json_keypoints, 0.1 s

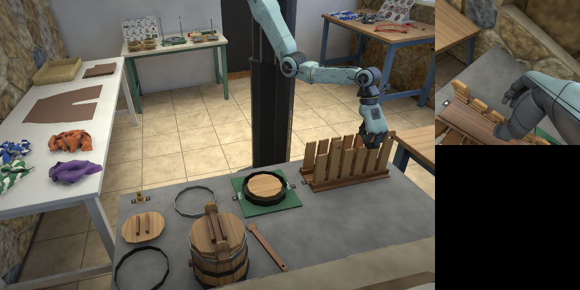R 248 618 218, -20 -21 -96, 65 70 -29, 48, tips 19 8 149, 29 74 151, 5 75 143, -13 48 80. Base. Camera 1407 756 935, -65 -52 -56, -58 81 -8
{"arm": {"points": [271.7, 643.3, 332.9, 226.1, 594.6, 227.5, 270.3, 642.1, 208.2], "thumb": [19.5, 7.8, 148.7], "index": [29.0, 74.3, 150.7], "middle": [5.2, 74.9, 142.6], "ring": [-13.3, 48.3, 79.6]}, "base": [0.0, 0.0, 0.000]}

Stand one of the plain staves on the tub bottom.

{"arm": {"points": [272.8, 644.6, 328.7, 230.6, 599.6, 221.8, 268.0, 639.8, 205.5], "thumb": [19.4, 7.7, 148.7], "index": [27.9, 61.3, 146.8], "middle": [6.1, 63.9, 136.6], "ring": [-13.0, 48.0, 79.7]}, "base": [-0.4, 0.0, 0.000]}
